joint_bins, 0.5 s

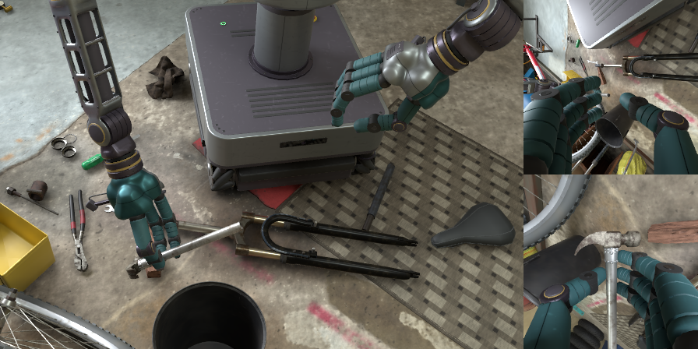R joints 68 105 24 56 49 7 57, 592 -436 174, 50 22 -84, -86 19 -47, 15, tips 0 -22 230, 37 22 236, 0 21 235, -37 19 234. L joints 37 78 30 99 132 -34 89, 522 25 531, -23 -52 -82, 33 75 -57, 35, tips 0 33 232, 37 -31 235, 0 -30 235, -37 -31 234. Torso joints 16. Camera 1372 -422 1402, -62 18 -76, 20 98 7

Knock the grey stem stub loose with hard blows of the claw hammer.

53 112 31 124 138 144 193 0 128 128 128 128 128 128 128 128 128 128 128 128 128 128 128 128 128 128 128 45 128 128 128 128 128 128 128 128 128 128 128 128 128
